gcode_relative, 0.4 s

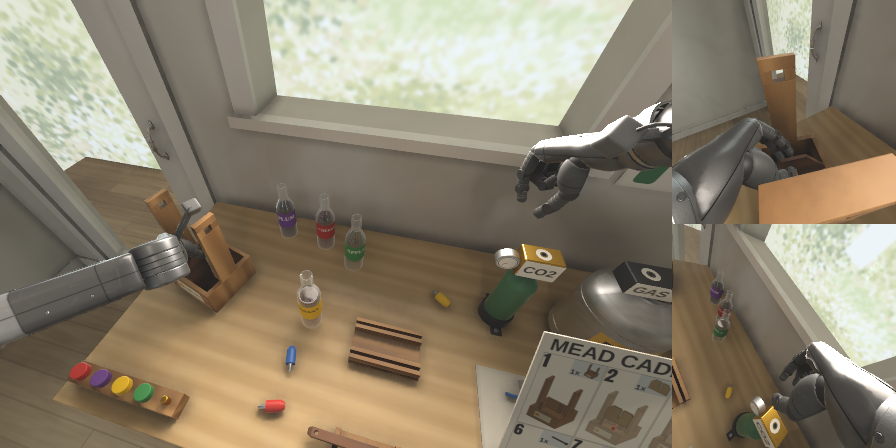R 373 -340 362, 0 0 -100, 99 17 0, 11, tips 15 29 124, 15 65 126, 6 44 74, -10 40 66, -22 39 60. L 516 283 127, 44 -25 -86, -50 -87 -1, 13, tips 15 -32 125, 24 -61 126, 6 -61 125, -10 -41 60, -22 -40 54. Base. Head -5 46. Camera 71 -8 655, 69 -6 -72, -9 -100 0

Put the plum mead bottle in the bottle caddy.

T1 G91 G1 X0.0 Y0.0 Z0.0 A0.0 B0.0 C0.0 S10.4
T2 G91 G1 X3.8 Y-5.1 Z39.0 A1.8 B0.0 C-2.8 S39.7
T2 M100 (thumb) -0.2 14.8 0.0
T2 M100 (index) -0.1 -14.6 -0.3
T2 M100 (middle) 0.0 -15.8 0.0
T2 M100 (ring) 0.1 -0.1 1.1
T2 M100 (little) -0.7 -0.2 0.8
